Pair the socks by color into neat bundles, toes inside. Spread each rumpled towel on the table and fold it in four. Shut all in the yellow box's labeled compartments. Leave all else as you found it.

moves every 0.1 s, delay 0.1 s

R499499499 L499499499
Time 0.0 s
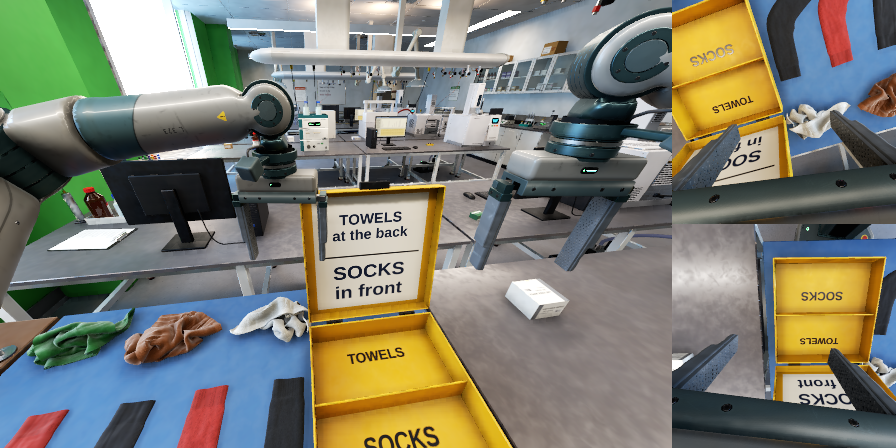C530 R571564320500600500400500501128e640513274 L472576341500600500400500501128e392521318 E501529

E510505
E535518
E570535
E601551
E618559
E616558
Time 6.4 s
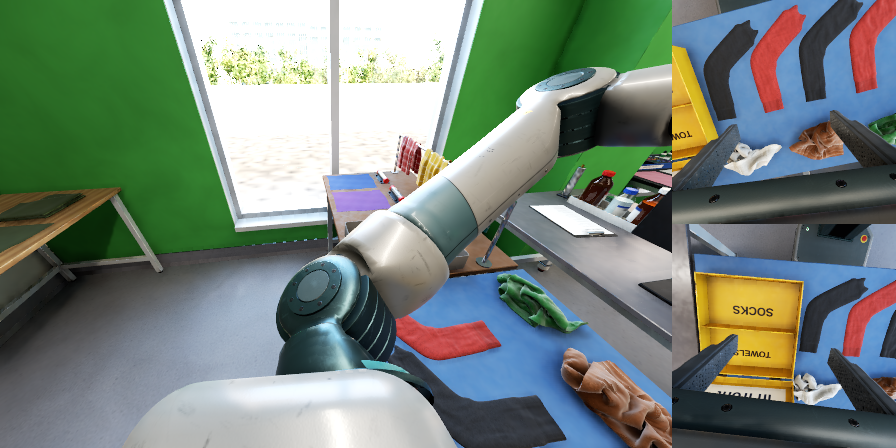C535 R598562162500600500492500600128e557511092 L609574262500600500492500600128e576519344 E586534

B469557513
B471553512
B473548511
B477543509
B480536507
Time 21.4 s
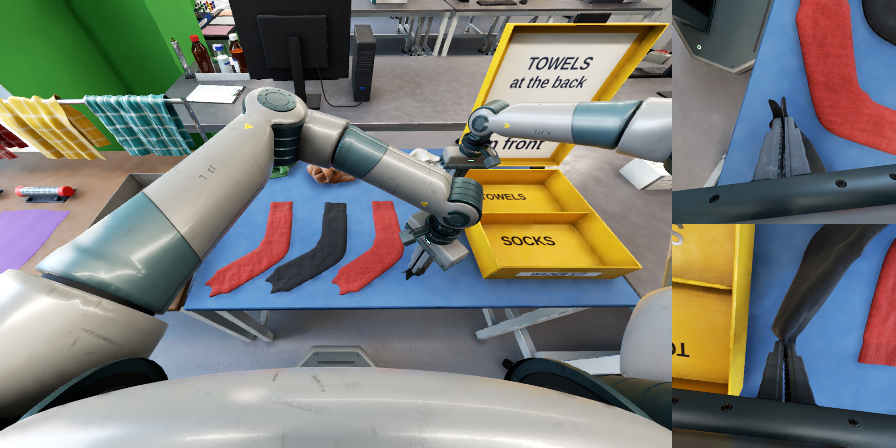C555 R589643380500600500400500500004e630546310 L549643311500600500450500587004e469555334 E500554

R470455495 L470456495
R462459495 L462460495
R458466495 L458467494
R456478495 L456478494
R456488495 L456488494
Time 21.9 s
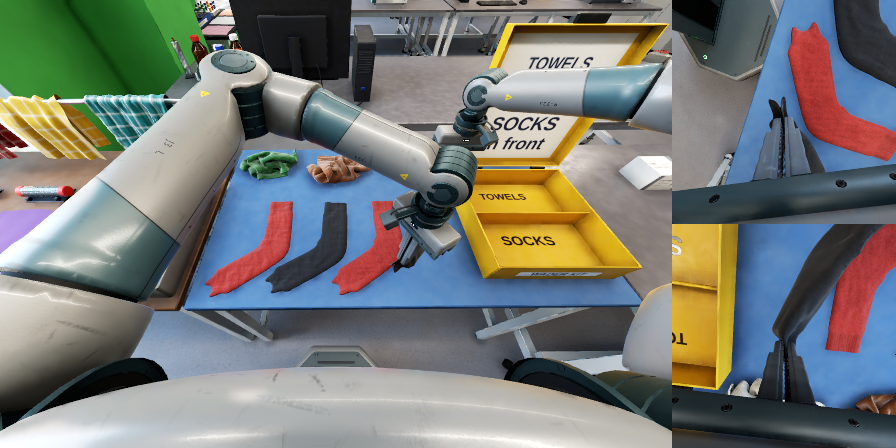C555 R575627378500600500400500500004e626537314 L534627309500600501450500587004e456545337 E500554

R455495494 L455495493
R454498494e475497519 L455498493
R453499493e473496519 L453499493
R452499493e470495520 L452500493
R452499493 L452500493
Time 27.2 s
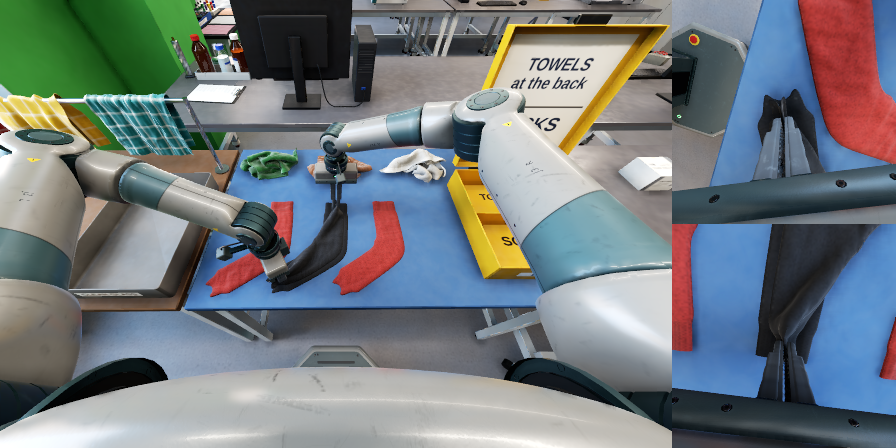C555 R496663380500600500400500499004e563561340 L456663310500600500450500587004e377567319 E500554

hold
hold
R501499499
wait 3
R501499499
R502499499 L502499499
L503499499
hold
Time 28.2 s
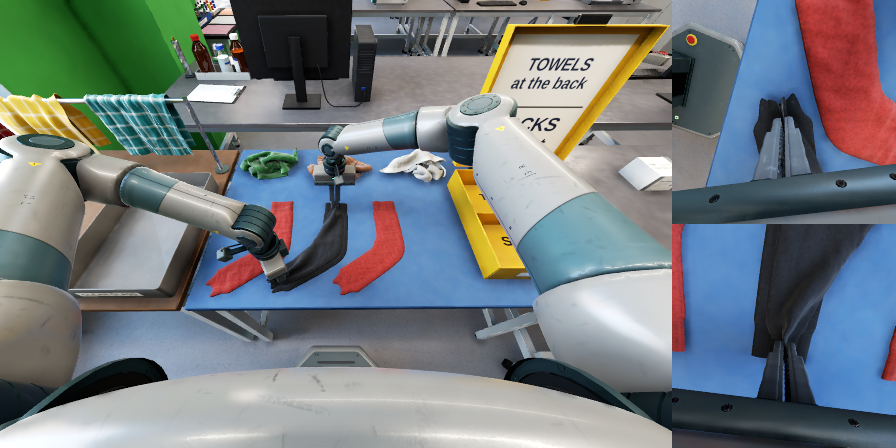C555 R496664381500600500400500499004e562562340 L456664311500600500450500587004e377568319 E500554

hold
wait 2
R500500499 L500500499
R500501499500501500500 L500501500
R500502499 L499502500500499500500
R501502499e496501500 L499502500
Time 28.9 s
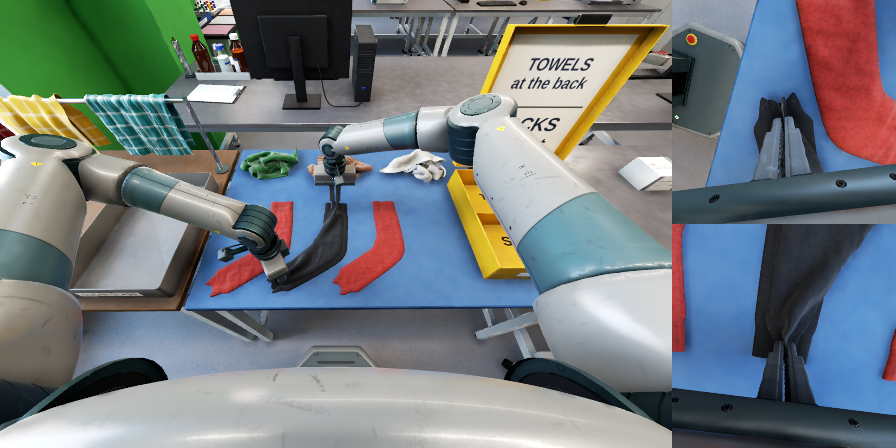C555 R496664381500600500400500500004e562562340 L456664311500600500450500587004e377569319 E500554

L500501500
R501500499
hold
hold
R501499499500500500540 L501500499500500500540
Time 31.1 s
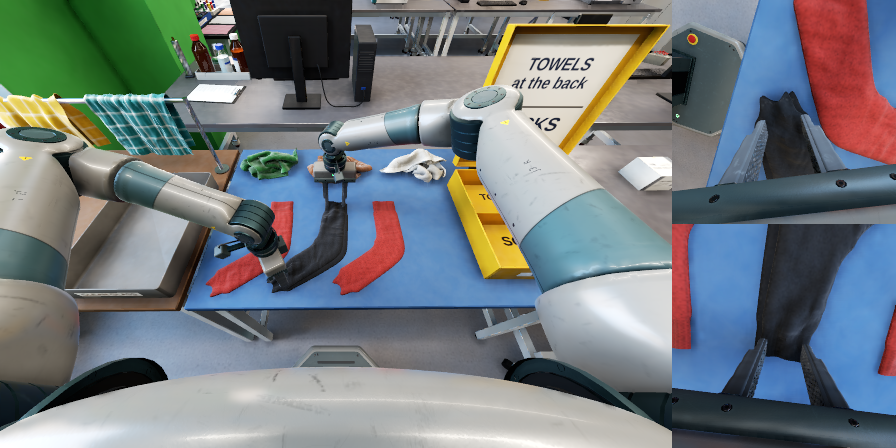C555 R496659381500600500400500500048e563557340 L456659311500600501450500587048e376563319 E500554

R500486499 L500486499
hold
hold
hold
hold
R503496499501501501500 L501499499500496500497
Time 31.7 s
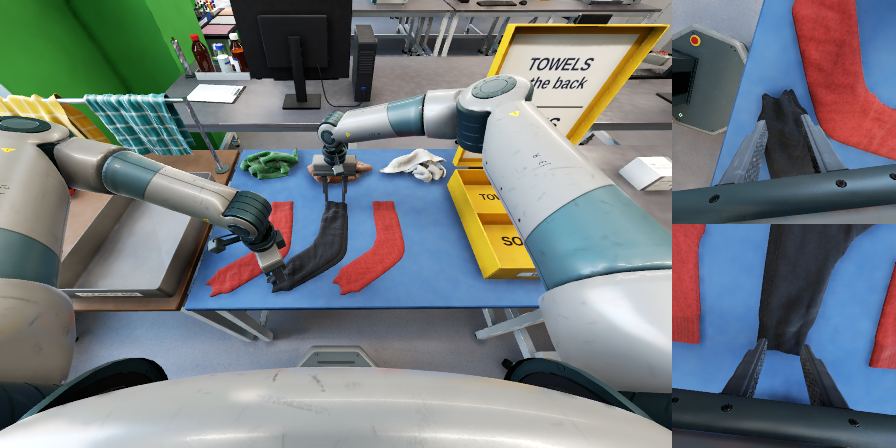C555 R496655381500600500400500500048e563555340 L456654311500600500450500587048e376561319 E500554

R505494498501502501500 L501499499500492500497
R507492499501503500500 L501499498500489500500
R508491498500504500500 L500499498500488500500
R509491498500504500500 L500499498500487500500
R509491498500504500500 L500499498500485500500
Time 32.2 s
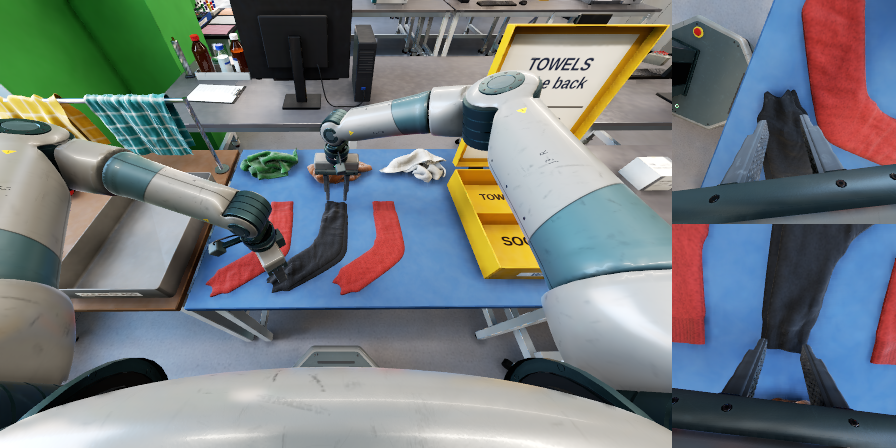C555 R497652381500600501400500503048e566553340 L456654311500600500440500580045e375562319 E500554

R511490498500504500500 L500499498500484501500
R512489498500505500500 L500499498500483501500
R514488498500505500500 L500499498500483500500
R515488498500505500500 L500499498500482500500e497503498
R516488497500506500500 L500499497500480500500
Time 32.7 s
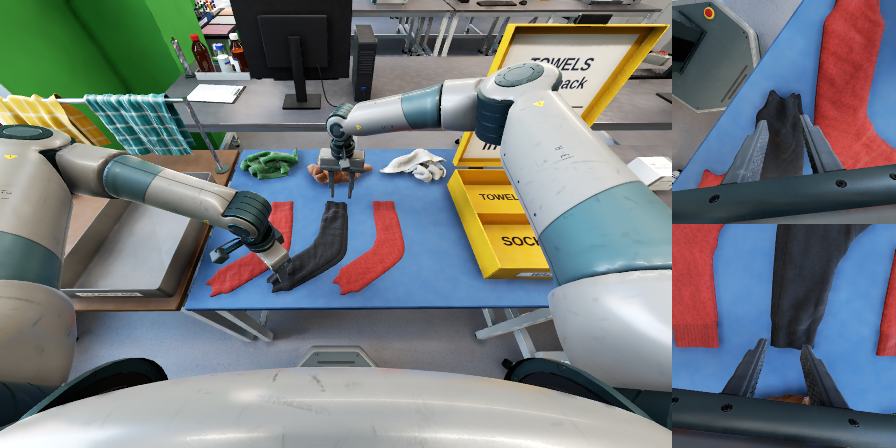C555 R502648380500600501401500510048e571549339 L456654311500600500423500563045e374564318 E500554

R518487497500506500500 L500499497500479500500
R520486497500506500500 L500499497500478500500
R522486497500506500500 L500499498500477500500
R523486496500507500500 L500499498500476500500
R524486496500507500500e519490495 L500499498500476500500
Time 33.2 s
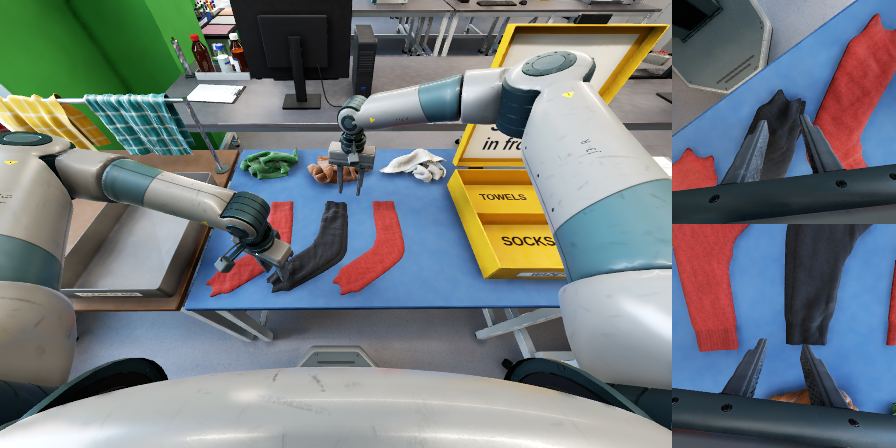C555 R510643380500600501402500519048e579545338 L455654310500600500407500536045e374567317 E500554

R525485496500507500500e520488494 L500499498500476500500e498504498
R525485495500507500500 L500499499500476500500
R526485495500507500500 L500500499500476500500
R526486495500507500500 L500500499500476500500
R526487495500508500500 L501500499500477500500
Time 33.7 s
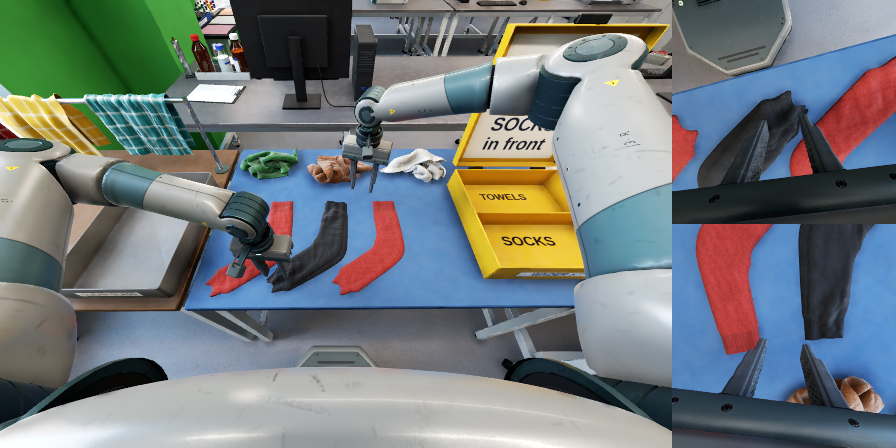C555 R520637378500600501404500529048e589540335 L455654310500600500400500502045e373569316 E500554

R525487495500509500500 L501500499500478500500
R525487496500510500500 L501502499500479500500
R525488495499512500500 L500504499500480500500
R525489495499513500500 L500506499500481500500
R525489494500513500500 L500508499500482500500
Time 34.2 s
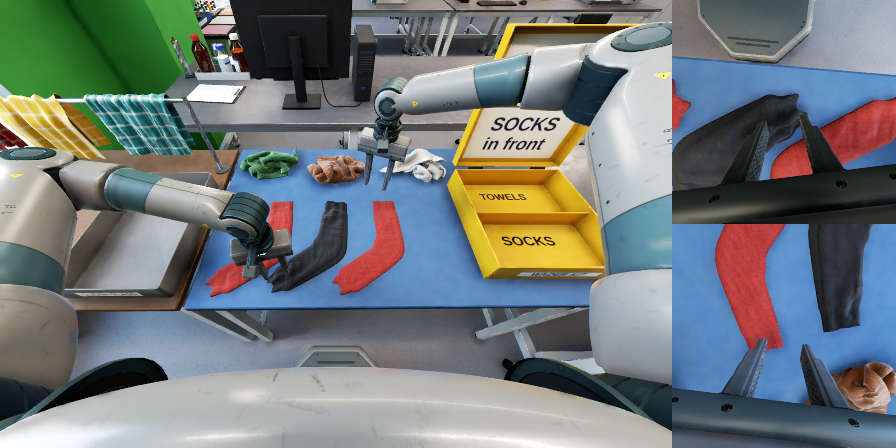C555 R530632377500600501409499542048e598537331 L455655310500600500404500470045e372573315 E500554

R524490494500512500500e517492491 L500510499500483500500e500508498
R524491494500511500500 L501511499500484500500
R522492494500510500500 L501511499500486500500
R521492495500509500500 L501510499500487500500
R520492495500509500500 L500509499501488500500
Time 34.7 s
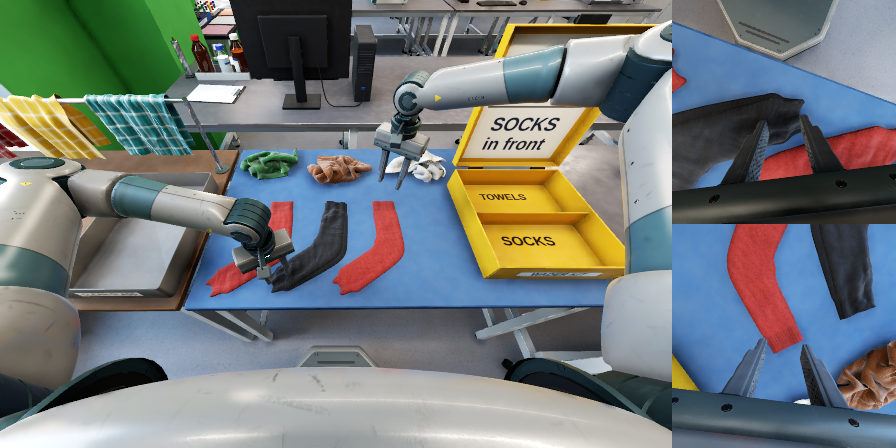C555 R540629375500600501418499557048e606533326 L455660310500600499414500449045e372577314 E500554

R519493495500508500500 L500509499500488500500
R513495496500506500500 L500506499
hold
hold
R500499499
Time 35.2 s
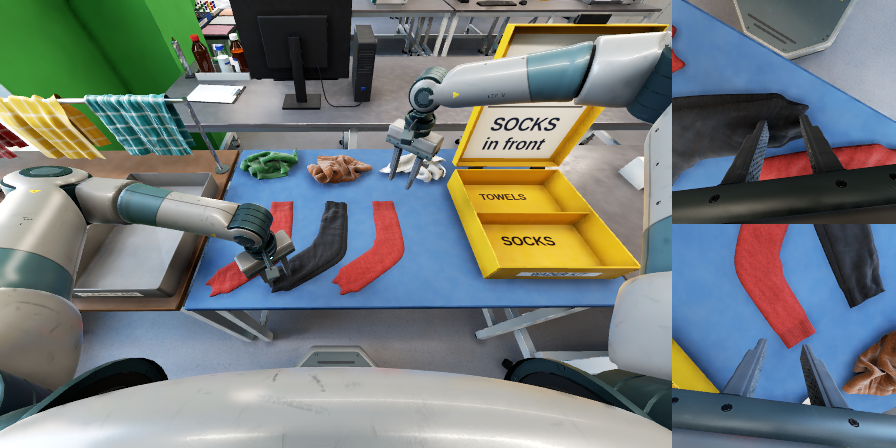C555 R546627374500600501423499564048e610533324 L455663310500600499421500438045e372579313 E500554

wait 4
L499499499
hold
hold
hold
L500500499
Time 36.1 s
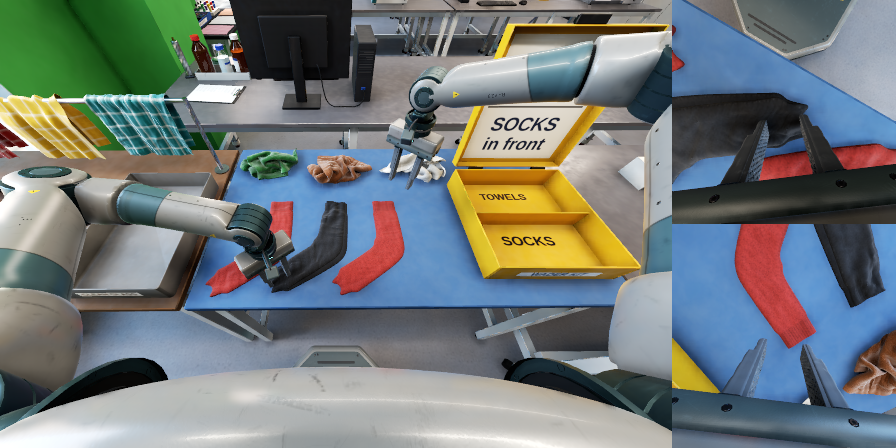C555 R546627374500600501423499564048e610533324 L455663310500600499421500439045e372579313 E500554

L500501499
hold
L500502499
L500502499
L500502498
L500502498
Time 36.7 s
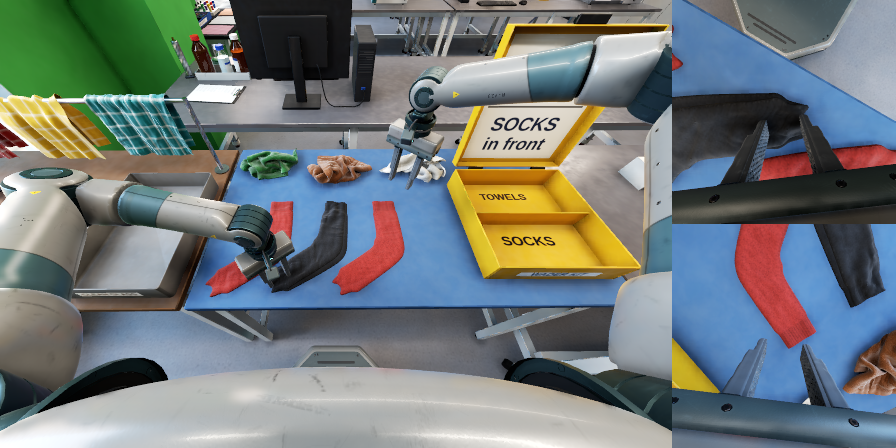C555 R546627374500600501423499564048e610533324 L455664310500600499421500439045e372580312 E500554

L500502499
L500502499
L500502499
L500502499
hold
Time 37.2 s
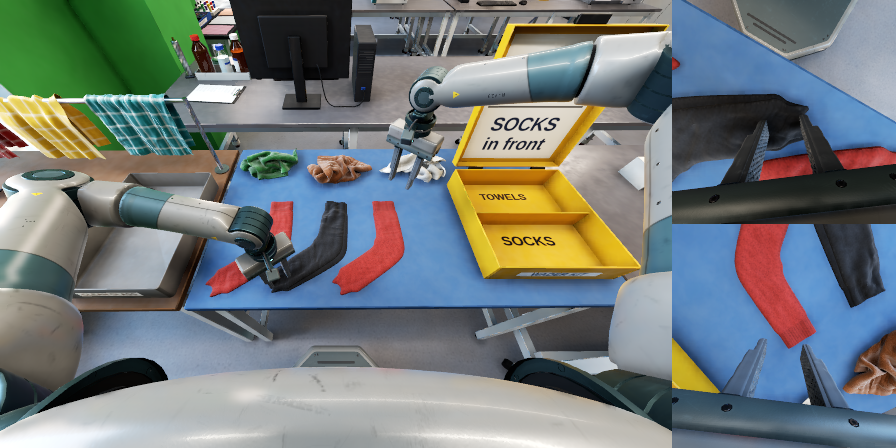C555 R546627374500600501423499564048e610533324 L455665310500600499421500439045e372581312 E500554

hold
L500500499
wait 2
L500500499501499500492
hold
L500501499500500500492
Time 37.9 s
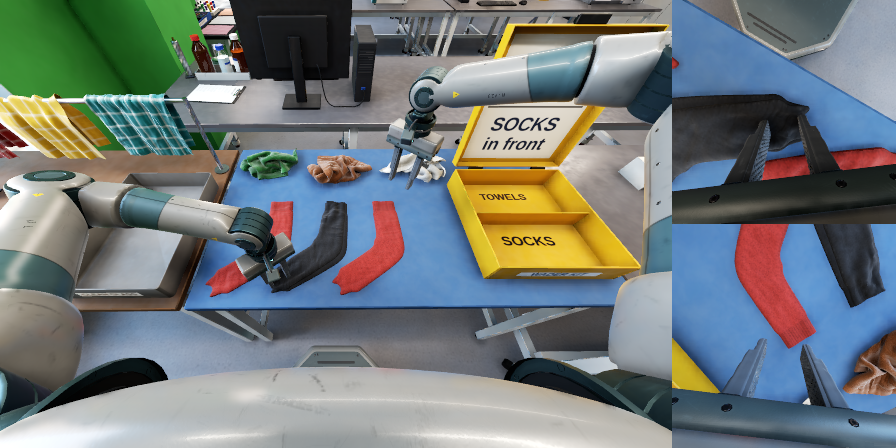C555 R546627374500600501423499564048e610533324 L455665310500600500422500438037e372581312 E500554

L500501499500500500492
L500501499500500500492
L500501499500500500492
L500501499500500500492
L500502499500500500492
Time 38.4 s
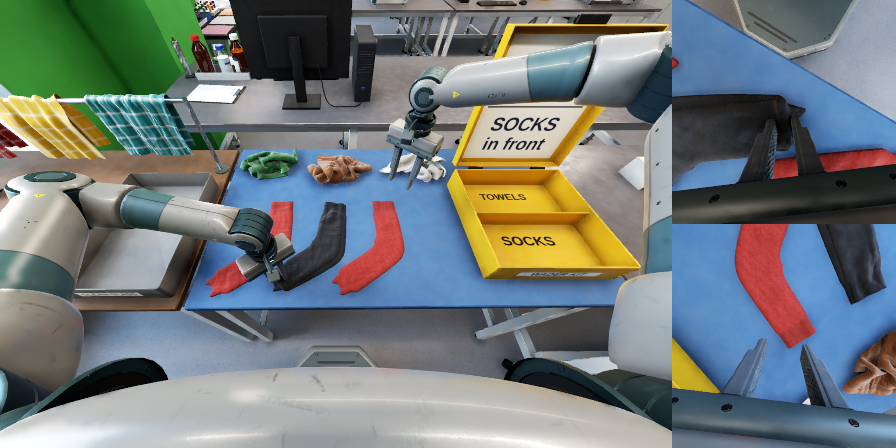C555 R546627374500600501423499564048e610533324 L455666310501600500421500438017e371581312 E500554

L500501499500500501493
L500501499500500501494
L500502499500500500496
L500502499500500500497
hold
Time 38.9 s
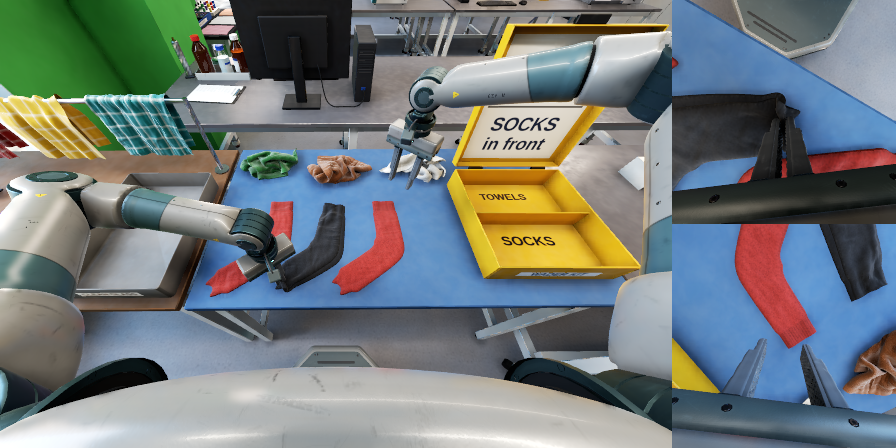C555 R546627374500600501423499564048e610533324 L455666310500600500421500438006e372582312 E500554

L500501499500500500497
hold
L500502499
hold
hold
L500501498
hold
hold
L500502498
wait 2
L501494499498500502500
L501489500497500504500
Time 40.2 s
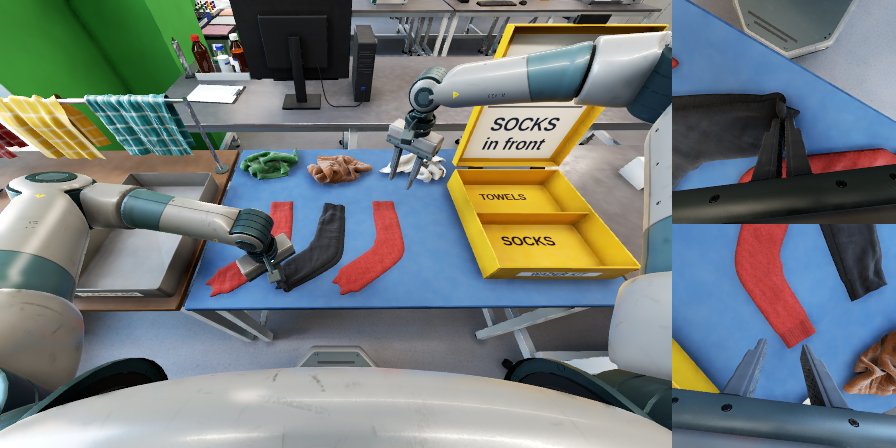C555 R546627374500600501423499564048e610533324 L455666310500600500421500438005e372582312 E500554

L503483502496500505500
L505481503496500506500
L507480504495500506500
L509480505495500507500
L511482508494500509500
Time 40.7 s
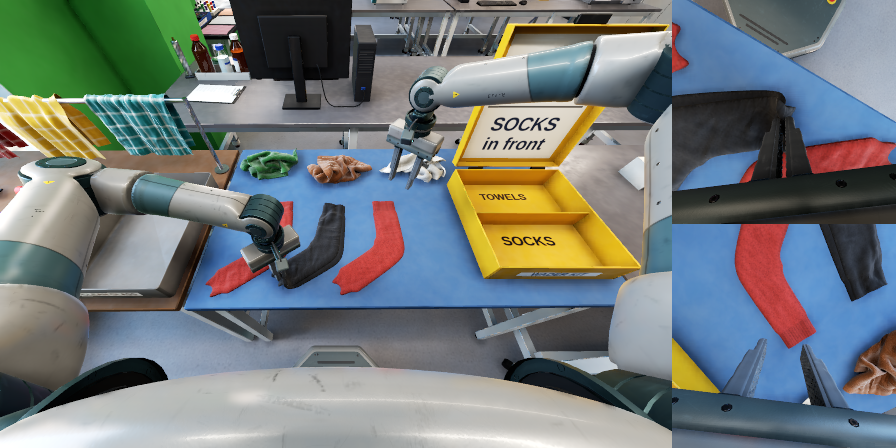C555 R546627374500600501423499564048e610533324 L457658312492599493422490439005e379577319 E500554

L513484510492500511500
L517486513491500512500
R500499499 L521488515490500513500
L523490516490500513500
L522494515490500513500
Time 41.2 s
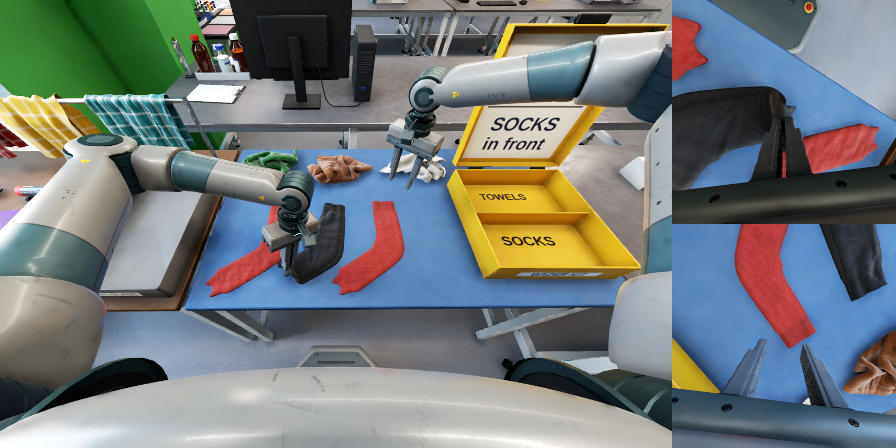C555 R546627374500600501423499564048e610533324 L464653317475595480425468441005e397573330 E500554

L521498514491500513500
L518503513492500512500e550501514
L517508512492500511500e548498512
L514511511493500509500e545495510
L513513509494500508500e542500507
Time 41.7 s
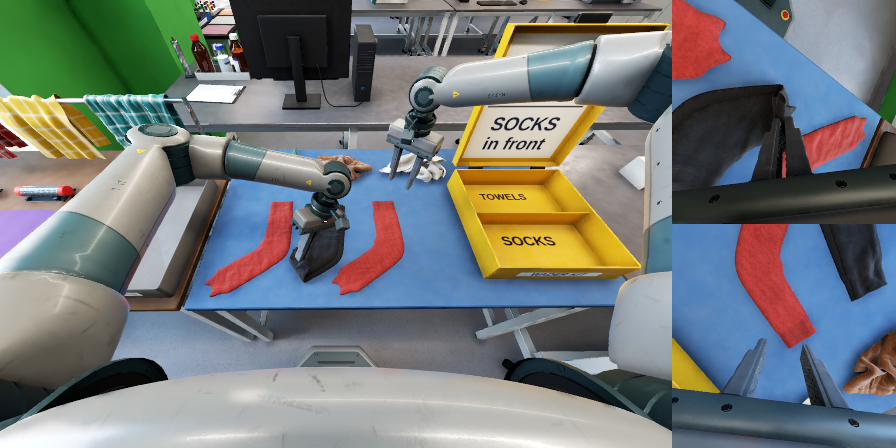C555 R546627374500600501423499564048e610532324 L472654323460586468433449447005e418572336 E500554

L511514508495500508500e538506504
L509515506495500507500e536505503
L508514506496500506500e532502502
L505510504497500504500e525497502
Le514498501
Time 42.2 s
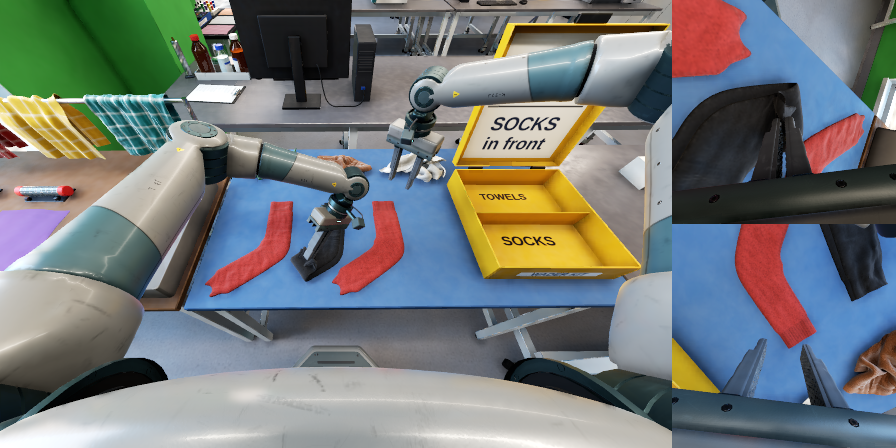C555 R546627374500600501423499564048e610532324 L476660326452579462438438451005e432573337 E500554

hold
hold
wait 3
L499499499
L498499499
hold
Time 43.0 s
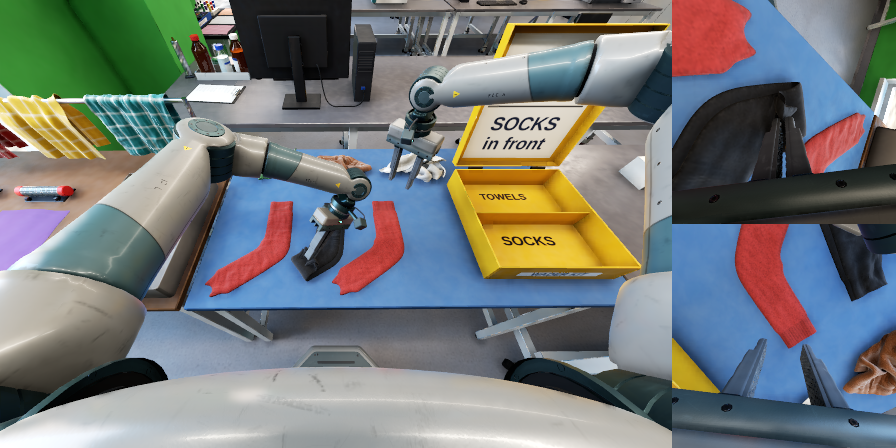C555 R546627374500600501423499564048e610532324 L476661327451578461439438451005e433572337 E500554

hold
hold
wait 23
L499501499
L500502499499500501500
L500503500499501502500
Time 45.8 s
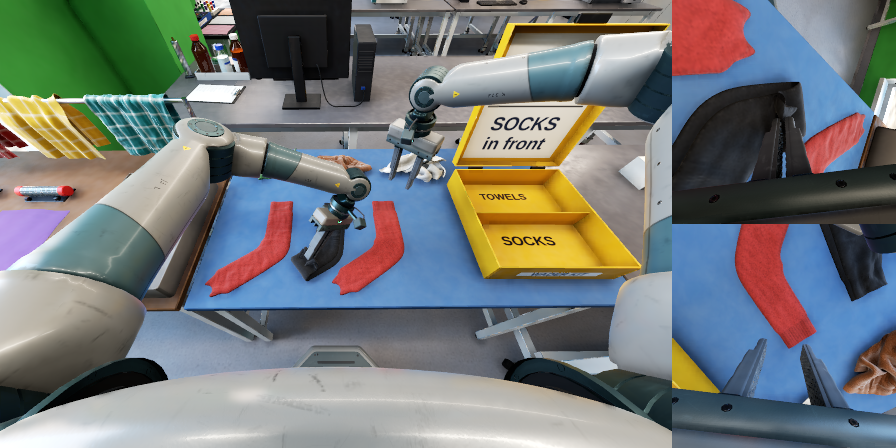C555 R546627374500600501423499564048e610532324 L476661327451578461439438452005e433572337 E500554

L500503500499501502500
hold
L499501499
hold
hold
hold
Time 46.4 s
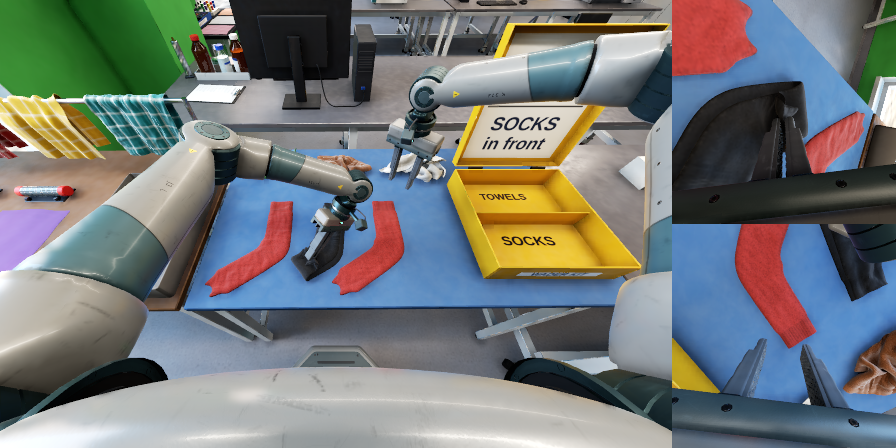C555 R546627374500600501423499564048e610532324 L476662327449577461439436453005e435573337 E500554

hold
hold
L499500499500500500519
hold
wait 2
R499499499
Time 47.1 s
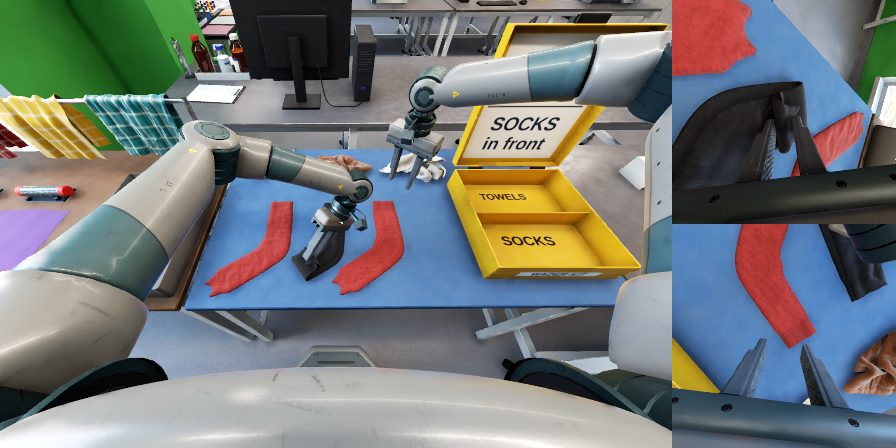C555 R546627374500600501423499564048e610532324 L476662327449577461439436453024e435573337 E500554

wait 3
L506499503501500499500
L512498508502499498500
L517496512503499496500
L517494513503499495500
L516490512505500493500
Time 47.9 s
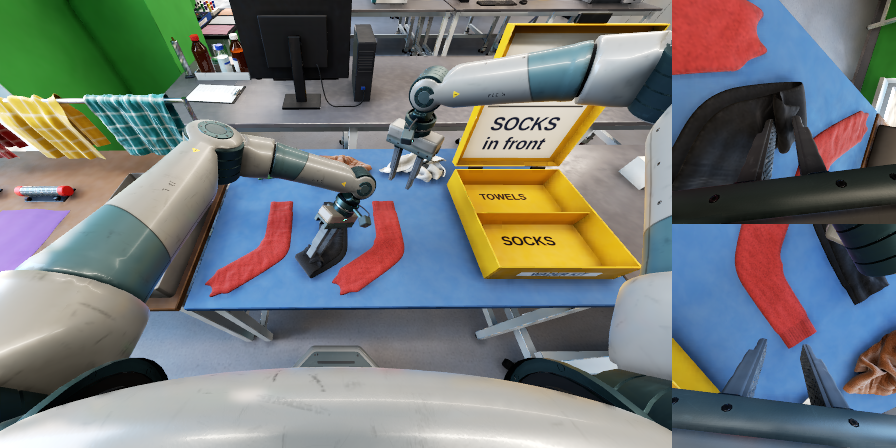C555 R546627374500600501423499564048e610532324 L480661330452579462438439451024e437573337 E500554

L514486510507500491500
L512479509510500488500
L511474508511500486500
L508473506512500485500
L504474503512500484500
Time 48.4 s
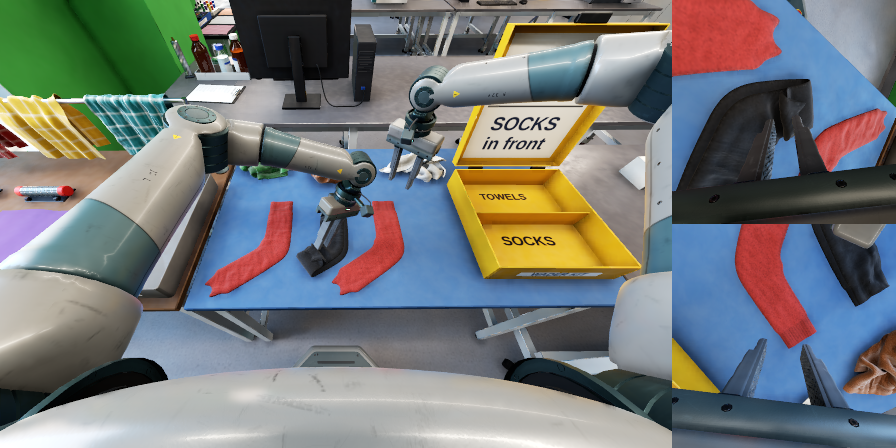C555 R546627374500600501423499564048e610532324 L486653335466590474429457444024e430564338 E500554

L498478498512500484500
L492480494511500485500
L486483489510500486500
L482485485509500487500
L479488483508500488500
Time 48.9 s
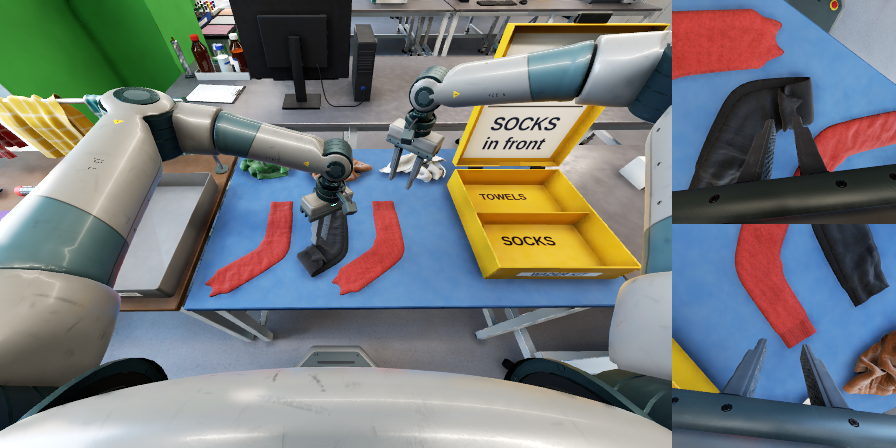C555 R546627374500600501423499564048e610532324 L483645332486599490423483439024e410558336 E500554

L477490482507500489500
L477492482507500491500
L479493483506500492500
L486495487
hold
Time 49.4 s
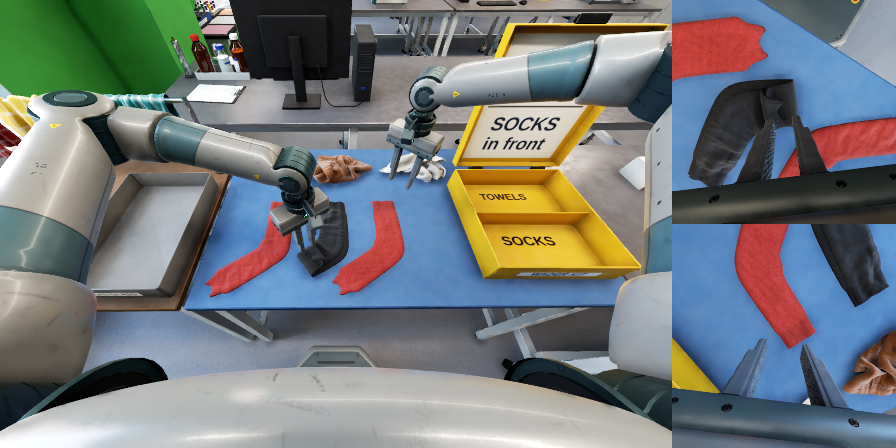C555 R546627374500600501423499564048e610532324 L475642326500600500421500438024e392557329 E500554

L498499497
L500500499500500500500
hold
hold
hold
L500507497501501498512
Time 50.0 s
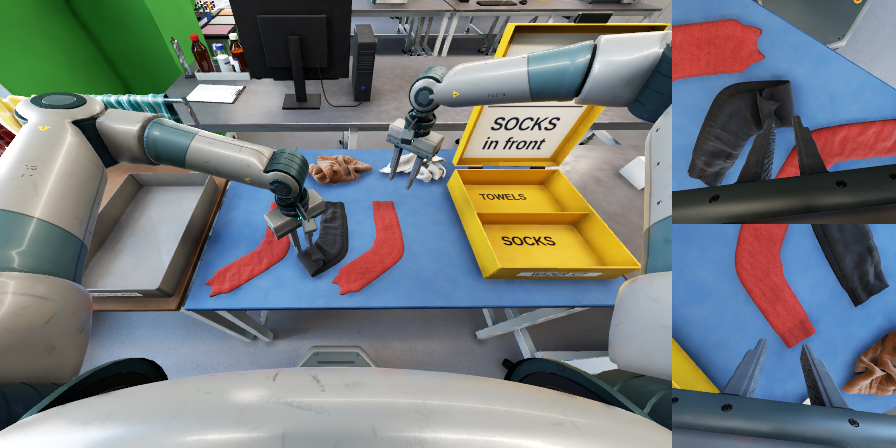C555 R546627374500600501423499564048e610532324 L474642325500600500421500438024e391557329 E500554

L500515495503502496500
L500525493504503494500
L500531492505504493500
L500534494505504494500e490526492
L501535496504503495500
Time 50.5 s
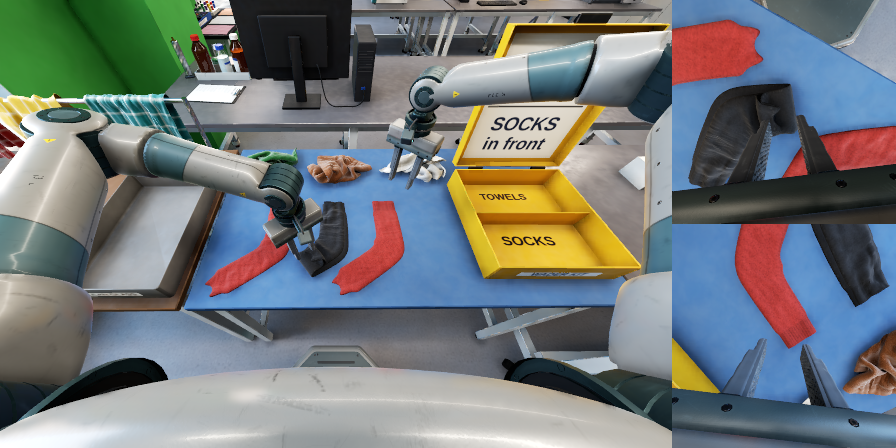C555 R546627374500600501423499564048e610532324 L474650323507600504419508441036e387565326 E500554

L501532498
L501526499
L500517499
hold
hold
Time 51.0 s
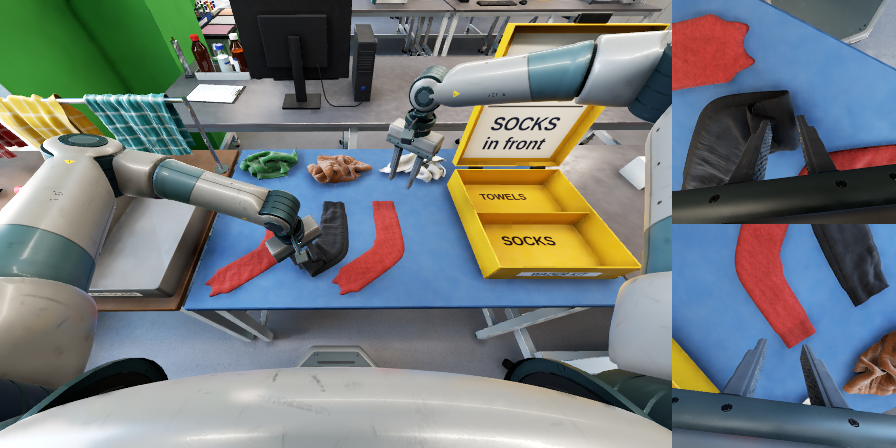C555 R546626374500600501423499564048e610532324 L475662323510599507419512443036e387572325 E500554

hold
L500499499
hold
hold
hold
L501499499
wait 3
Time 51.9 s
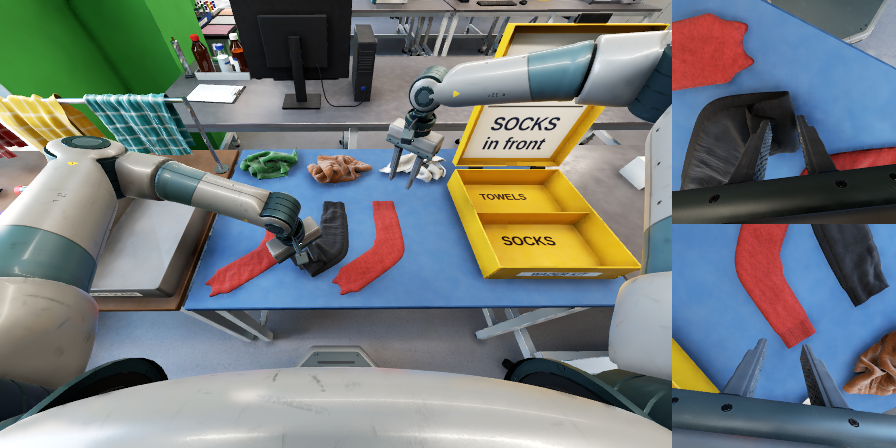C555 R546626374500600501423499564048e610532324 L475662323510599507419512443036e387573325 E500554

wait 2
L500500499
L500501499
L500502499
L500503499
L500503499
L500503499
L500502499
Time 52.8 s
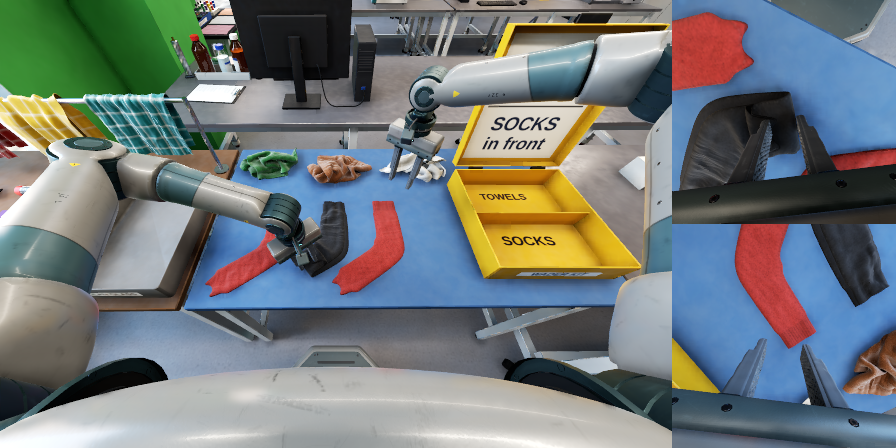C555 R546626374500600501423499564048e610532324 L475663323510599507419512443036e387573325 E500554

L500502499
L500502499
L500503499
hold
hold
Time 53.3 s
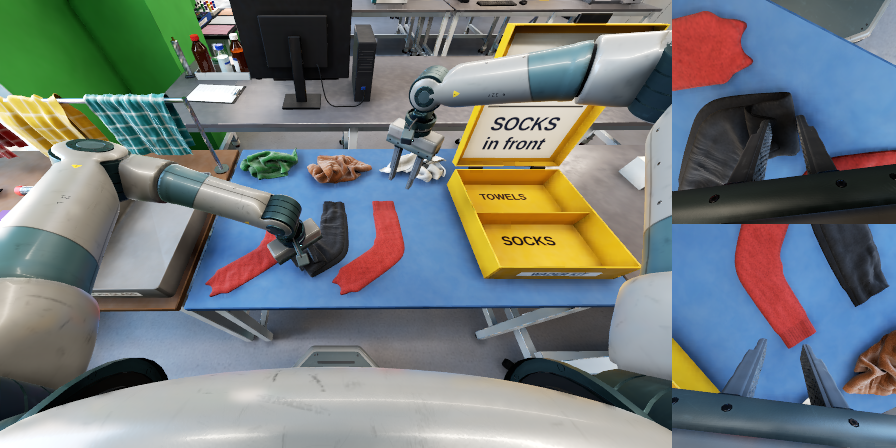C555 R546626374500600501423499564048e610532324 L475664323510599507419512443036e387574325 E500554

hold
L500501499500500500492
hold
L500501499500500500492
hold
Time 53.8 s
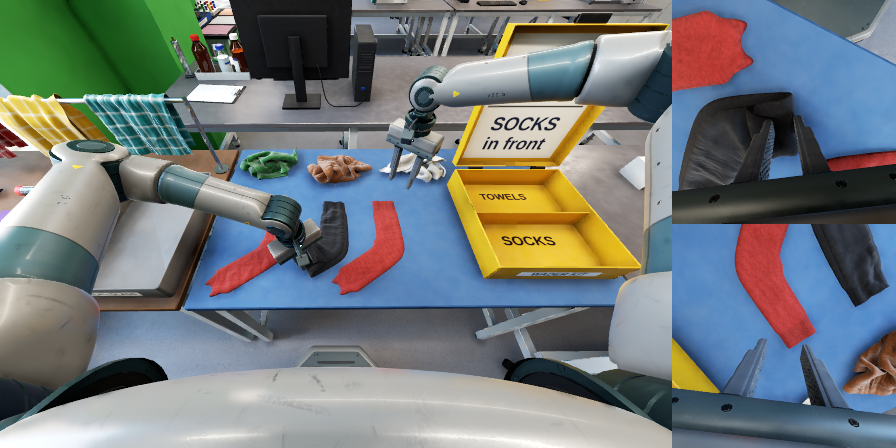C555 R546627374500600501423499564048e610532324 L475664323510599507419513443021e387574324 E500554

L499501499500500500492
L499502499
L499502498500500501494
hold
L499502498500500501497
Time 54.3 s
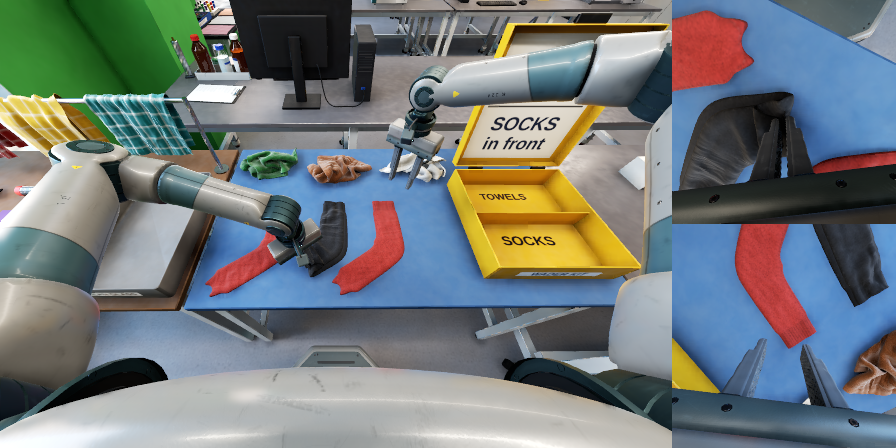C555 R546626374500600501423499564048e610532324 L475664323510599507419513443007e387574325 E500554

hold
hold
hold
L499502499499500500497
hold
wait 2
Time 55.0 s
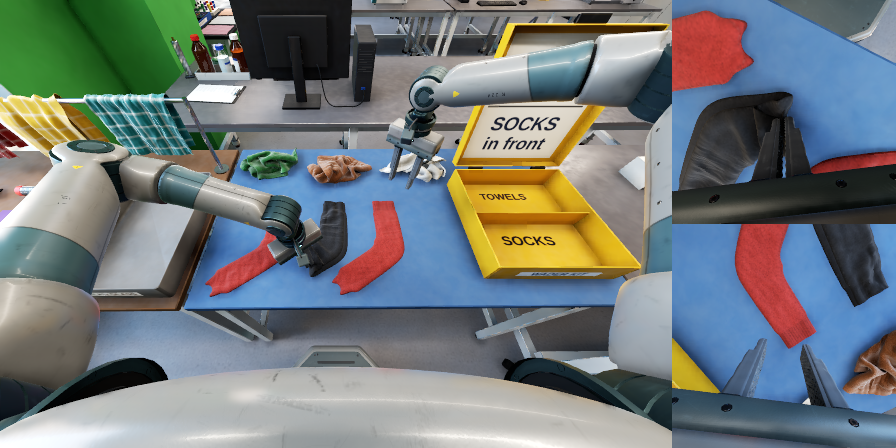C555 R546627374500600501423499564048e610532324 L475664323511599507419513443005e387574324 E500554

hold
hold
L499501498
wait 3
L501495499500499501500
L501491500499497502500
L503486501498496502500
L505483502498495503500
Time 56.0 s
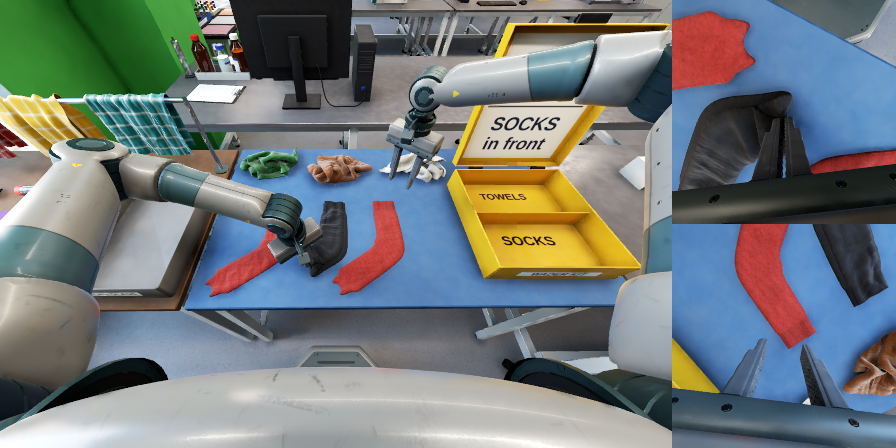C555 R546626374500600501423499564048e610532324 L476662323509599506420511441005e388573325 E500554

L507481503498494503500
L508480505498493503500
L510480507497490503500
L511480509497487503500
L513482511497485503500
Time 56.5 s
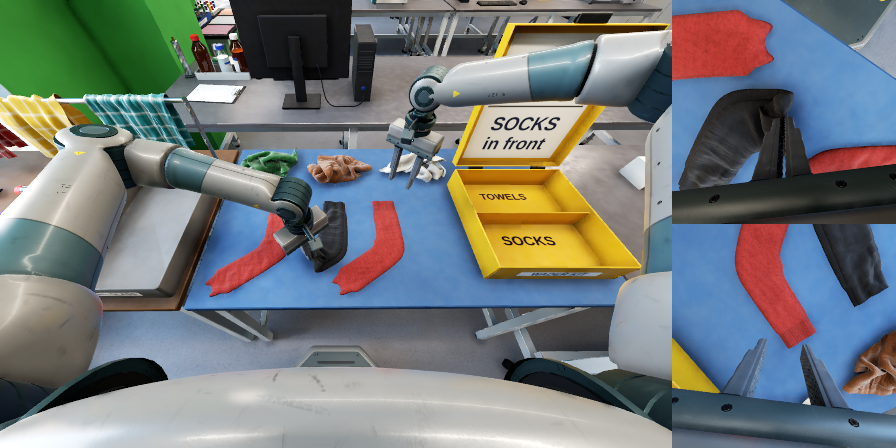C555 R546626374500600501423499564048e610532324 L479654326504600503427505432005e394568329 E500554

L514484513498484503500
L514487513498486502500
L514489513499487502500
L512491512499489502500
L511493511499490501500
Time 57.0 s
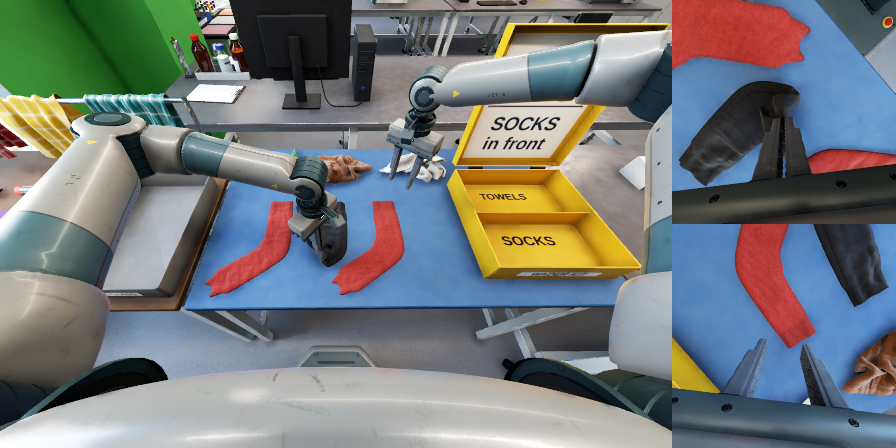C555 R546626374500600501423499564048e610532324 L485649332500600501442500418005e402565332 E500554

hold
hold
L500499500500499500500
hold
hold
hold
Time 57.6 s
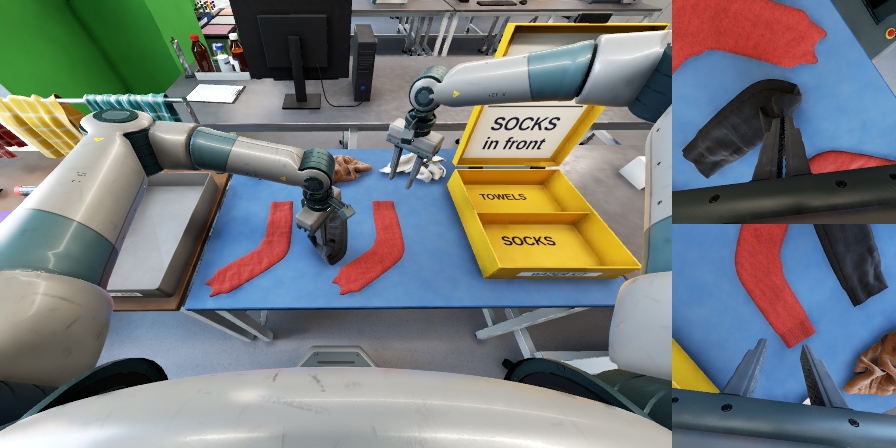C555 R546626374500600501423499564048e610532324 L487648334500600500447500415005e404565333 E500554

hold
L502499502499496501500
L504500506497493501500
L506500510495490501500
L507501513494488501500
L508501515494486501500
L508502517493484501500e512503503
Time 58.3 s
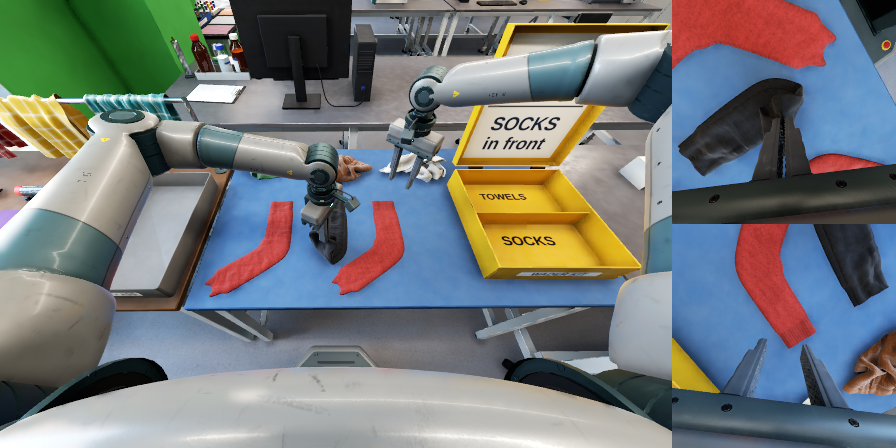C555 R546627374500600501423499564048e610532324 L489649337499600494457494410004e407566334 E500554

L508503519492483501500
L508504520492482501500
L507507520491483502500
L506509520490485503500
L505512519490488503500
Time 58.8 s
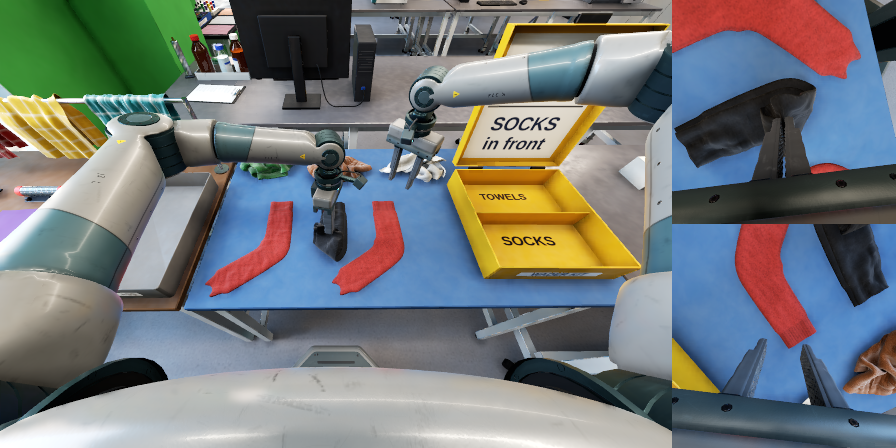C555 R546627374500600501423499564048e610532324 L492651346499598481481481404004e413569335 E500554

L504513518490489503500
L503514516491491502500
L502515514492492502500
L501514512493493502500
L501513510495494502500
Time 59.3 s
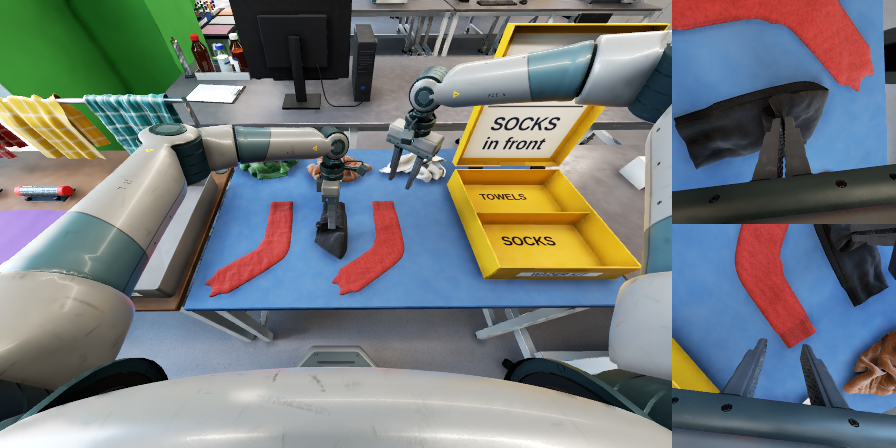C555 R546627374500600501423499564048e610532323 L494657353500594467495467406004e421575336 E500554

L500509507497496501500
L500504503499498501500
L499500500499499500500
hold
L499499499
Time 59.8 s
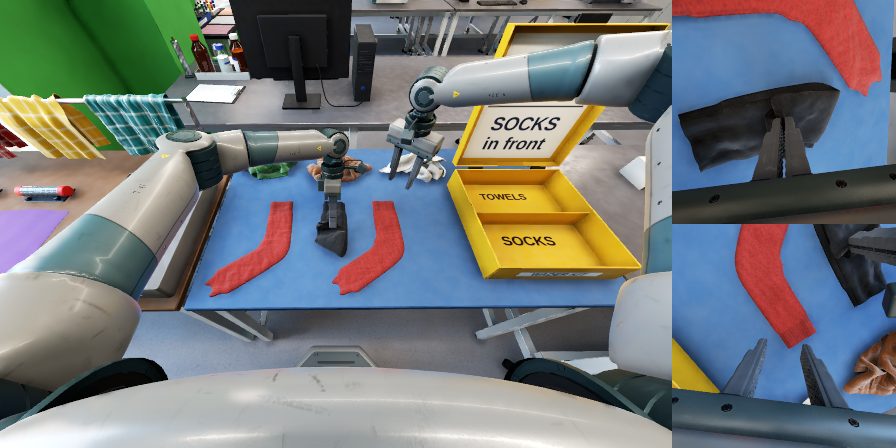C555 R546627374500600501423499564048e610532323 L494660355500593462500462407004e424577336 E500554

hold
hold
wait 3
L500500501
L500501502
L500503504
